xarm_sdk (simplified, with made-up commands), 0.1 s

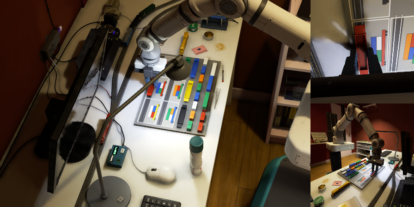R 706 28 26, -1 -1 -100, -98 -21 1, 19. Base. Camera 68 1209 1421, 31 -59 -75, -90 -43 -4
arm.set_servo_cartesian([705.8, 28.2, 26.5, 179.6, -0.3, -78.0])
arm.set_gripper_position(143)
base.move(0.0, 0.0, 0.0)

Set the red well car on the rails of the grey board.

arm.set_servo_cartesian([706.1, 28.3, 25.2, 179.6, -0.3, -78.0])
arm.set_gripper_position(221)
